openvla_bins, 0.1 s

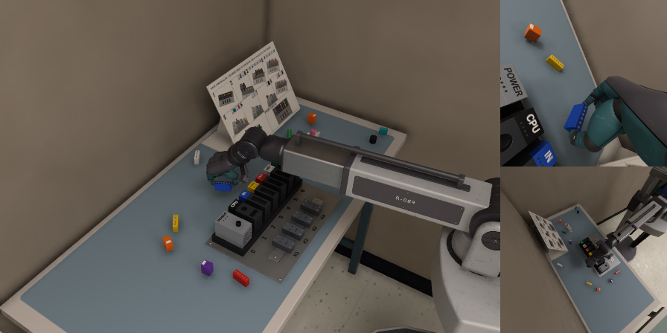R -85 51 1508, 10 55 83, -98 -7 17, 23, tips 14 17 122, 15 77 123, 7 33 70, -8 29 64, -17 31 56. Base. Camera 1142, 1 -76 -65

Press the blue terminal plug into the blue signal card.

143 130 121 129 139 137 20 128 128 128 128 128 128 128 128 128 128 128 128 128 128 128 128 128 128
